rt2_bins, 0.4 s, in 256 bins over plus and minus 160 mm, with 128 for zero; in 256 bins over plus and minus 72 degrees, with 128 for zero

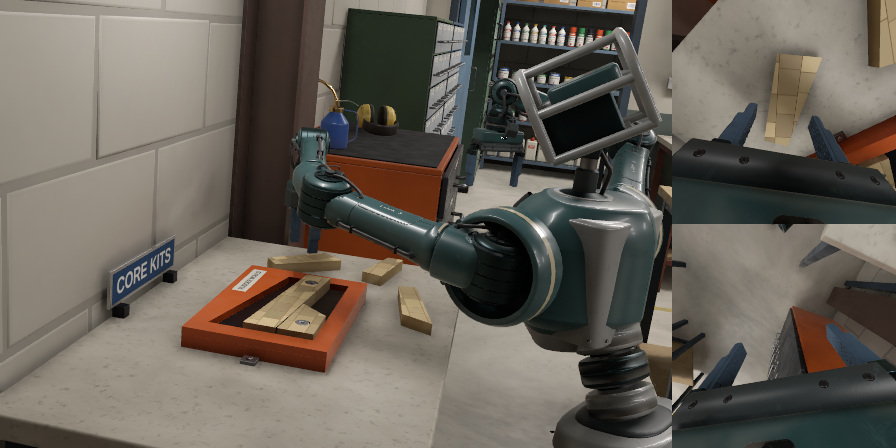R 416 -376 183, 0 0 -100, 47 88 0, 110. L 575 84 58, 0 0 -100, -95 32 0, 71. Base. Camera -512 1267 509, 63 -74 -24, -74 -66 10

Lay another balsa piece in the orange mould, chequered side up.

0 128 128 128 128 128 128 0 128 128 126 128 128 128 91 128 128 128
